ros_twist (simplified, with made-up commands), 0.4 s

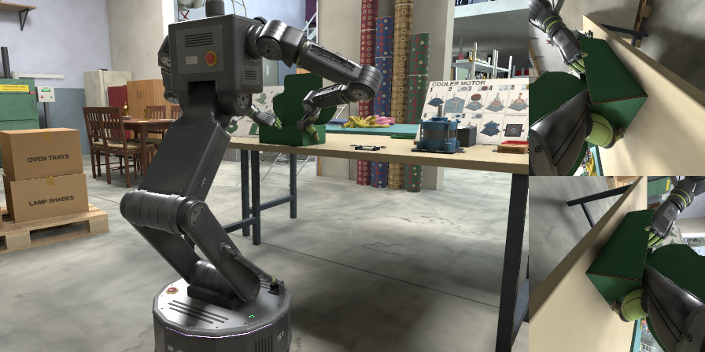R 458 -158 805, 64 -21 -74, 27 96 -4, 3, tips 12 37 123, 17 55 123, 4 56 123, -12 56 121, -27 56 109. L 502 71 803, 67 -6 -74, 15 99 6, 9, tips 13 -32 123, 21 -54 123, 4 -58 124, -13 -57 121, -27 -59 109. Base. Camera -1125 -916 968, 83 53 -18, 54 -84 -1

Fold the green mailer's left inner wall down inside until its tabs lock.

right_twist: {linear: {x: 0.002, y: 0.000, z: -0.001}, angular: {x: 0.00, y: 0.00, z: 0.00}}
right_gripper: {position: 0.000}
right_thumb: {thumb_x: 0.000, thumb_y: 0.000, thumb_z: 0.000}
right_index: {index_x: 0.000, index_y: 0.000, index_z: 0.000}
right_middle: {middle_x: 0.000, middle_y: 0.000, middle_z: 0.000}
right_ring: {ring_x: 0.000, ring_y: 0.000, ring_z: 0.000}
right_little: {little_x: 0.000, little_y: 0.000, little_z: 0.000}
left_twist: {linear: {x: 0.000, y: 0.000, z: 0.039}, angular: {x: 0.00, y: 0.00, z: 0.00}}
left_gripper: {position: 0.000}
left_thumb: {thumb_x: -0.003, thumb_y: 0.016, thumb_z: 0.005}
left_index: {index_x: 0.000, index_y: -0.006, index_z: 0.003}
left_middle: {middle_x: 0.000, middle_y: -0.002, middle_z: 0.001}
left_ring: {ring_x: 0.000, ring_y: 0.000, ring_z: 0.000}
left_little: {little_x: 0.000, little_y: 0.000, little_z: 0.000}
cmd_vel: {linear: {x: 0.000, y: 0.000}, angular: {z: 0.000}}
